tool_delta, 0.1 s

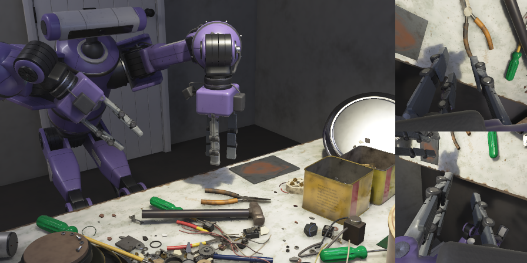R -179 343 941, 62 74 25, -67 67 -31, 40. L 40 404 963, -1 100 1, -33 0 -94, 34. Camera 505, -1 34 94, 100 2 0

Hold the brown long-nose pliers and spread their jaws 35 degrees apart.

R499500500500500500500 L501515525500501497500
